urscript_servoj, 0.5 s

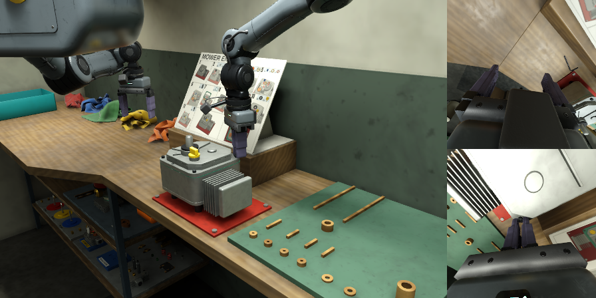R joints 80 33 -112 97 -64 -11 -159, 441 -181 145, 0 -1 -100, 75 66 0, 9. L joints 41 -7 25 58 -79 -111 62, 590 229 193, 0 0 -100, 0 -100 0, 94. Torso joints 658. Base. Camera -512 -499 521, 88 34 -34, 34 -94 -4
servoj([1.4025, 0.5833, -1.9548, 1.6926, -1.1173, -0.1961, -2.7716]) # right
rq_move(230) # right
servoj([0.7083, -0.1139, 0.4340, 1.0122, -1.3740, -1.9378, 1.0872]) # left
rq_move(0) # left
set_torso([0.658])
set_base([0.000, 0.000, 0.0000])

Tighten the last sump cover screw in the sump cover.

servoj([1.2905, 0.6273, -1.7953, 1.7046, -1.2172, -0.2709, -1.7996]) # right
rq_move(222) # right
servoj([0.7099, -0.1124, 0.4322, 1.0101, -1.3733, -1.9360, 1.0876]) # left
set_base([0.000, 0.000, -0.0001])
